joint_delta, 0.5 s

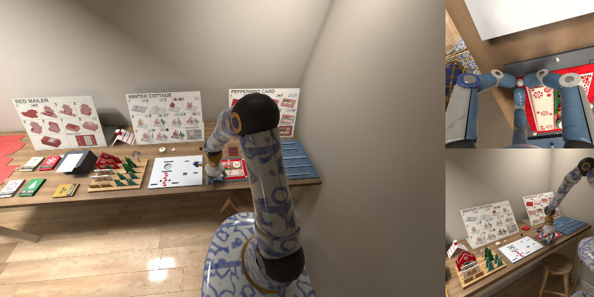R joints -14 33 9 119 -10 28 74, 428 147 10, 0 0 -100, 73 -69 0, 13, tips 0 -15 133, 13 7 133, -13 7 133. Torso joints 505. Base. Head -5 49. Camera 18 144 727, 65 -6 -76, -9 -100 0

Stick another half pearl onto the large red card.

R502490502500503509497501t500500500i501500500m500500500
